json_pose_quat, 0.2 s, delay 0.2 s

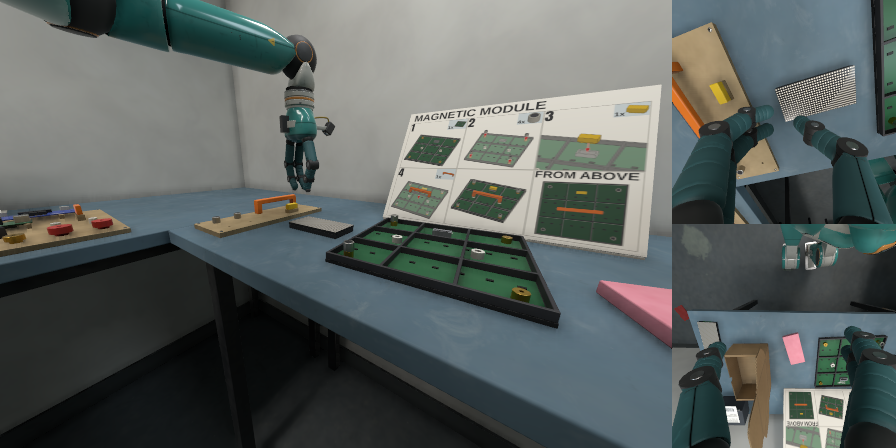R 290 -150 1085, 0 0 -100, 0 100 0, 126, tips 0 -75 146, 12 74 147, -12 74 147. L 554 380 895, 1 0 -100, -40 -91 -1, 21, tips 0 19 146, 12 -19 146, -12 -19 147. Base. Head 33 16. Camera 172 50 941, 81 52 -27, 54 -84 0
{"right": {"position": [0.290, -0.150, 1.085], "rotation": [0.001, 0.000, 1.000, 0.000], "gripper": 0.126, "thumb": [0.000, -0.075, 0.146], "index": [0.012, 0.074, 0.147], "middle": [-0.012, 0.074, 0.147]}, "left": {"position": [0.554, 0.380, 0.895], "rotation": [0.003, -0.978, 0.206, -0.004], "gripper": 0.021, "thumb": [0.000, 0.019, 0.146], "index": [0.012, -0.019, 0.146], "middle": [-0.012, -0.019, 0.147]}, "base": [0.000, 0.000, 0.000], "head": [0.569, 0.273]}

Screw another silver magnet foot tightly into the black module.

{"left": {"position": [0.510, 0.476, 0.908], "rotation": [0.001, -0.993, -0.114, 0.000]}, "head": [0.566, 0.272]}
